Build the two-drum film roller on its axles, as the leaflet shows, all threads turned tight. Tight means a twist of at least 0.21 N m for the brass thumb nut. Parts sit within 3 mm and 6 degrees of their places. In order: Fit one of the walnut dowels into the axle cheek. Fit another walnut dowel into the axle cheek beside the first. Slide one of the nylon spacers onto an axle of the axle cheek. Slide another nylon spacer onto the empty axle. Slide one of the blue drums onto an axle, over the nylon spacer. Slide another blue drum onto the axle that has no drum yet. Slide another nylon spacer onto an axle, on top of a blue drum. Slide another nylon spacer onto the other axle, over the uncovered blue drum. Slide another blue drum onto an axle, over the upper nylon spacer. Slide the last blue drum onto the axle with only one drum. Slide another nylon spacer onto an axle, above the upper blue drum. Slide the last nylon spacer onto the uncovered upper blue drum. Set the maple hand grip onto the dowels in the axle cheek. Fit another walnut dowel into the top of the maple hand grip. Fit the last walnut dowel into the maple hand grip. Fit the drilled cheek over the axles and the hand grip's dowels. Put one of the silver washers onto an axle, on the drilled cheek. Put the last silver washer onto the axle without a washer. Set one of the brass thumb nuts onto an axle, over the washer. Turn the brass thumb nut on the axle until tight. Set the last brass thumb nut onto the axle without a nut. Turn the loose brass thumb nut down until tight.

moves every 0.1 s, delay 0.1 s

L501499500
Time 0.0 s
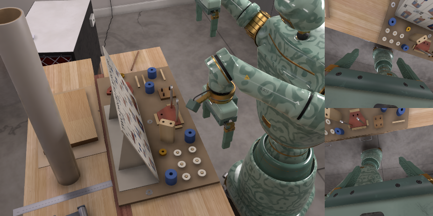C544 R537656520500600500467500594110e540633585 L534670406500600500468500595110e597630374

R501498500 L501497500
R502493501e504492501 L501493501e503491502
R502487501e507484502 L502487501e504484504
R503481501e509478502 L502481501e505478506
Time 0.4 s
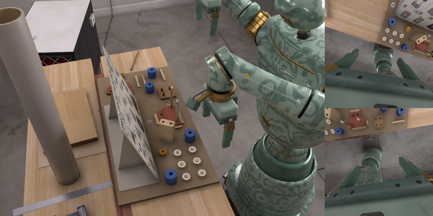C544 R538653521500600500467500594110e541630586 L534667406500600500468500595110e598627375

R502478501500500501500e509476501 L502477501500500501500e505476507
R501474500e510473500 L501473500e505474508
R501475500e508475500 L501475500e504476507
R501478500e507477501 L501478500e502478506
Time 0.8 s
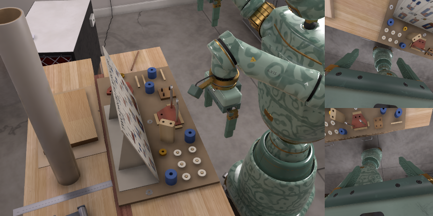C544 R538643521499600500467500594110e545619586 L534656406500600500468500595110e600616379

R500480500e506478501 L500480500e502480505
R500479500e506477501 L500479500e502478505
R501478500e506476501 L501478500e502478505
R501478500e506476501 L501477500e502478505
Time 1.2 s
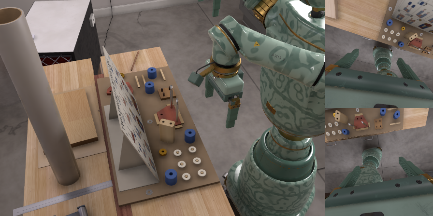C544 R538634521499600500467500594110e548609586 L534648406500600500468500595110e601607381

R500477500e506476501 L500477500e502478506
R500479500e505478501 L500480500e501479505
R500480500e505478501 L500480500e501480504
R500480500e505478501 L500479500e501479504
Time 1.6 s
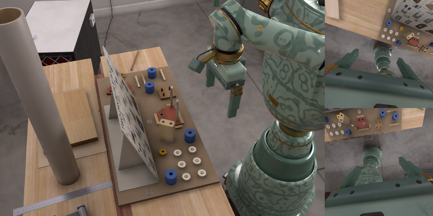C544 R538626521499600500467500594110e550602586 L534640406500600500468500595110e601600382

R500477500e505476500 L500478500e501478505
R500479500e505477500 L501480500e501479504
R500479500e505478500 L500479500e501480504
R500481500e504480500 L500481500e500481504
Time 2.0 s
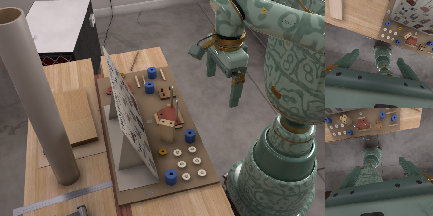C544 R538617521499600500467500594110e552592586 L534631406500600500468500595110e602591384

R500481500e504479500 L500481500e500482504
R500482500e503480500 L500482500e500482503
R500483500e502481501 L500483500500500500500e499483502
R500488500e501484502 L500488500e499486500
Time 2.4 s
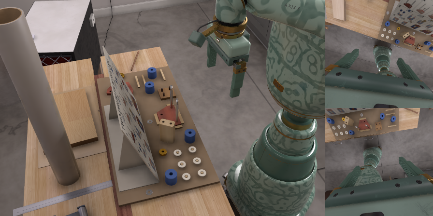C544 R538608520499600500467500594110e553581586 L534622406500600500468500595110e602582386

R499494500500500499500e501490501 L500494500e499492500
hold
R500499500
L500499500500500500500
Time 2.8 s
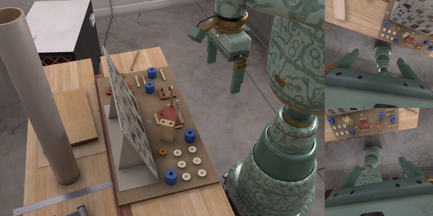C544 R537607520500600500467500594110e554579586 L534621406500600500468500595110e602580386

hold
hold
B501500500
B504499500
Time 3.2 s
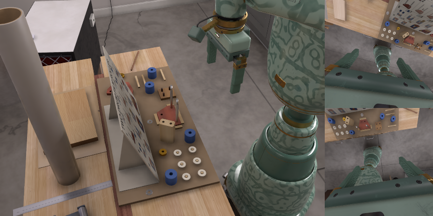C544 R537607520500600500467500594110e554579586 L534621406500600500468500595110e602580386

B508497500
B512496500
B515495500
B519493499
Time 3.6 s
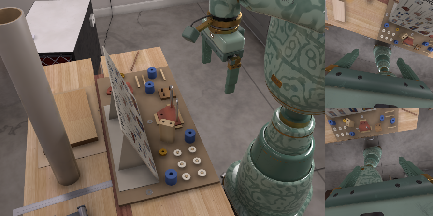C544 R534607520500600500467500594110e550579586 L530621406500600500468500595110e599580386

B522492499
B524492500
B526492500
B527491500
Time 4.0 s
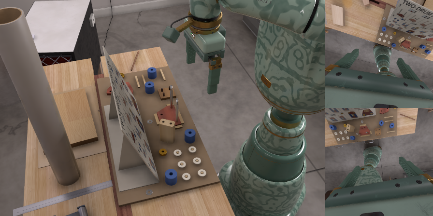C544 R523607521500600500467500594110e541579586 L520621406500600500468500595110e589580386

B528491499
B527491499
B526491500
B525491500
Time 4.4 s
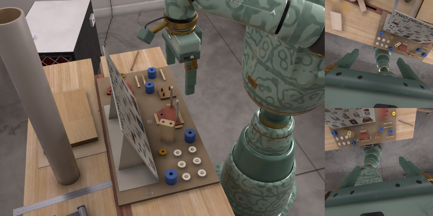C544 R510607520500600500467500595110e526579586 L506621406500600500468500595110e574580386

B522492500
B520494500
B516495499
B513496499
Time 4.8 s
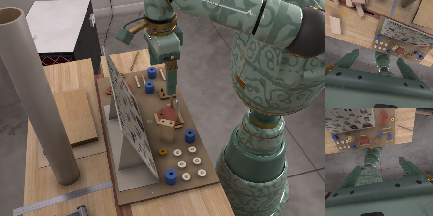C544 R502607520500600500467500595110e519579586 L497621406500600500468500595110e567580386

B509497500
B505498500
hold
hold
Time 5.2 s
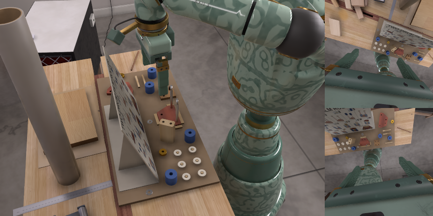C544 R498607521500600500467500595110e515579586 L494621406500600500468500595110e562580386

hold
hold
hold
hold
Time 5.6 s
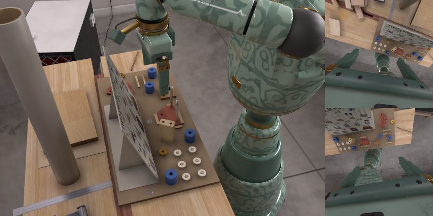C544 R498607521500600500467500595110e515579586 L494621406500600500468500595110e562580386

L501499500
hold
hold
hold
L502506502500499499460
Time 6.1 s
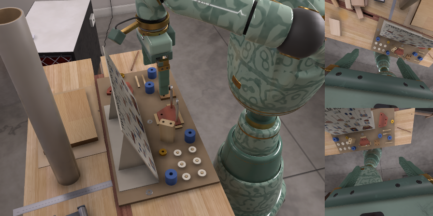C544 R499607521500600500467500595110e515579586 L494621406500600500468500595110e562580386

R501501500500500500460 L505514504501497498460
R501505500500500500460 L509527508501495497460
R500512499500500500460 L512537512502493496469
R500525498500500500460 L515545514503491495500
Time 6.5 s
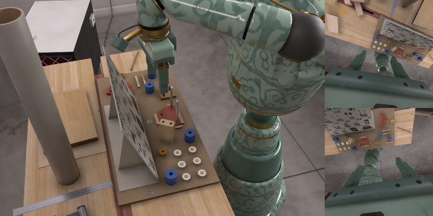C544 R499608521500600500467500595077e515579586 L496627407503600501464500593062e563582384

R500537498500500500460 L516550515503490494500
R500546498500500500481 L517553516503490493500
R499550497 L516552517504490494500
R500553497 L516552517504490494500
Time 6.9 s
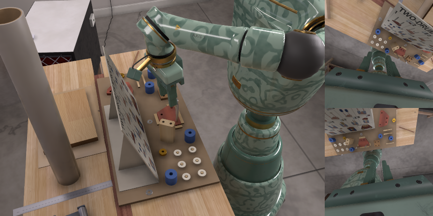C544 R498625519500600500467500595020e510590589 L504651415512599506450501587039e562591379

R501553496 L516551516505490494500
R500551497 L516551516505490495500
R500552497 L517552516505489495500
R500552497 L516552517505489495500
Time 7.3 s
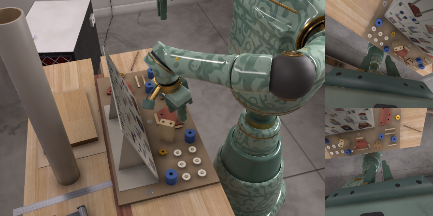C544 R498645518500600500468500595020e506598589 L510670421518597513439500580039e560599376

R500552497 L516551517505490495500
R500552497 L516551516505490496500
R500553497 L516552517505490496500
R500552496 L515552517505490496500
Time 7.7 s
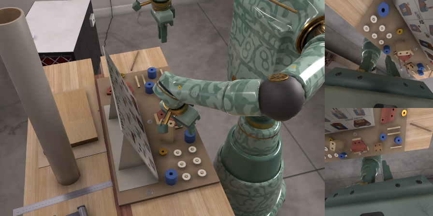C544 R497668517500600500468500595020e503609589 L517692428523595523428500569039e558612375

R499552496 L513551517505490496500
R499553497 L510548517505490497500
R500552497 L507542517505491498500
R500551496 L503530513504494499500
